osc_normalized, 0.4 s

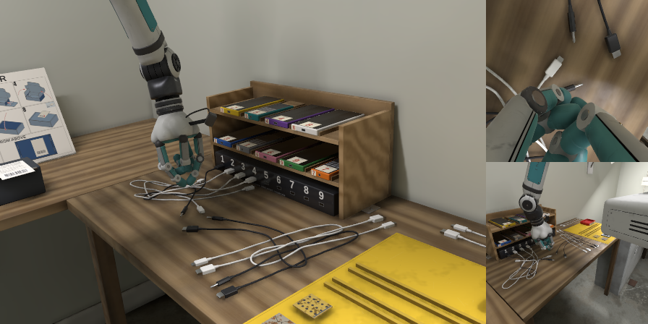R 514 134 73, -1 -29 -96, -94 34 -10, 1, tips 0 -7 146, -21 8 89, 5 7 146, 10 2 116, 10 -8 114. Base. Camera 159 -779 459, 45 82 -34, 86 -50 -7

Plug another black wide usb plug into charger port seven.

[-0.008, 0.021, 0.002, 0.021, -0.002, -0.170, 0.97, 0.000, 0.000, 0.000, 0.000, 0.000, 0.000, 0.000, 0.000, 0.000, 0.000, 0.000, 0.000, 0.000, 0.000, 0.000, 0.000, 0.000, 0.000]
